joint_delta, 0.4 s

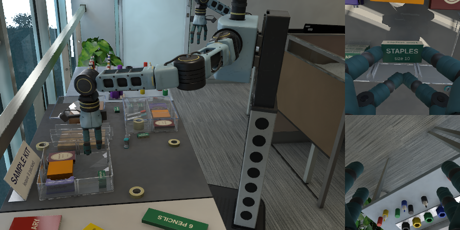R joints 118 107 -89 135 105 -115 -49, 271 -388 1062, 0 0 -100, 17 98 0, 90, tips 19 -53 131, 19 53 131, -19 53 131, -19 -53 131. L joints 73 81 -81 71 -90 83 -69, 432 579 894, 0 -1 -100, 51 -86 0, 40, tips 19 28 130, 19 -29 131, -19 -5 130, -19 6 130. Torso joints 683. Base. Camera -32 1424 1451, 21 -88 -42, -97 -25 4

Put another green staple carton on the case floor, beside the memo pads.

Rt500500500m500500500r500499500 L472481489455506462453485t500489497i500519495m500515492r500484492 B500500500
